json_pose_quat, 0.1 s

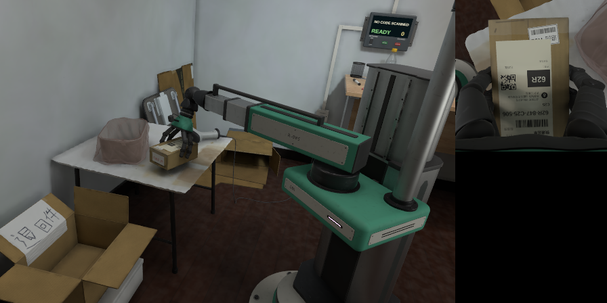R 362 -593 556, 39 17 -90, 41 -91 0, 107, tips 18 -63 148, 18 60 147, -18 60 148, -18 -64 148. Camera 794 636 1143, -45 -80 -41, -89 46 8
{"arm": {"position": [0.362, -0.593, 0.556], "rotation": [0.046, -0.955, -0.202, -0.214], "gripper": 0.107, "thumb": [0.018, -0.063, 0.148], "index": [0.018, 0.060, 0.147], "middle": [-0.018, 0.060, 0.148], "ring": [-0.018, -0.064, 0.148]}}

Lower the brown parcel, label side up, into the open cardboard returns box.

{"arm": {"position": [0.372, -0.587, 0.557], "rotation": [0.040, -0.958, -0.190, -0.212], "gripper": 0.092, "thumb": [0.018, -0.056, 0.150], "index": [0.018, 0.043, 0.149], "middle": [-0.018, 0.045, 0.150], "ring": [-0.018, -0.053, 0.151]}}
